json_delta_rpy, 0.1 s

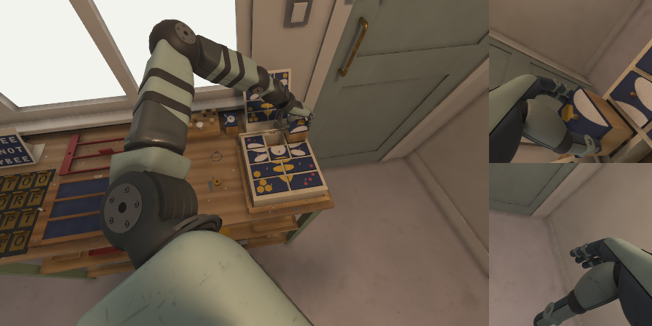R 430 -356 359, 0 0 -100, 100 0 0, 81, tips 13 -10 103, 18 89 104, 3 90 105, -11 90 102. L 589 290 147, 13 2 -99, -82 56 -10, 64, tips 13 -2 105, 20 -79 106, 5 -79 105, -8 -36 47. Base. Head 47 58. Camera 102 51 714, 36 38 -85, 73 -69 0

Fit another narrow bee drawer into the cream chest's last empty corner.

{"left": {"position": {"x": -1.6, "y": -0.4, "z": -0.2}, "grip": 0.61}}
